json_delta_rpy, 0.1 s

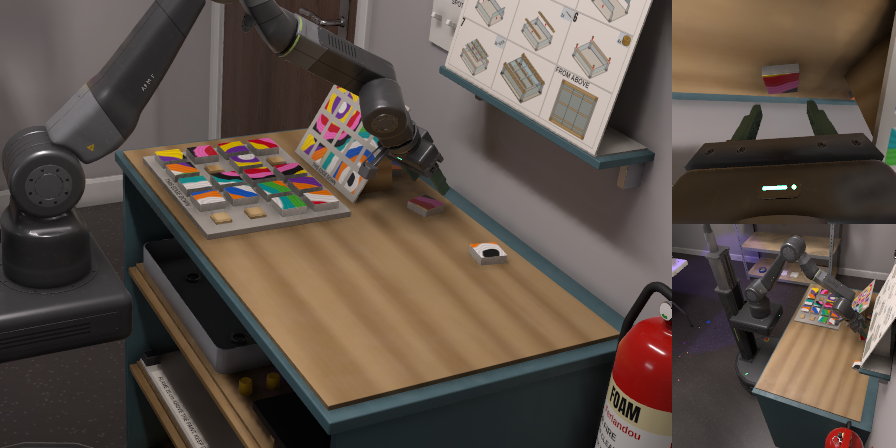R 758 -68 70, 62 17 -77, -27 96 0, 64. Base. Camera -300 -1622 905, 44 78 -45, 89 -45 7

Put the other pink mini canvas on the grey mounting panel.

{"arm": {"position": {"x": -1.5, "y": -0.3, "z": -11.5}, "rotation": {"roll": 0.0, "pitch": -0.5, "yaw": -0.5}}}
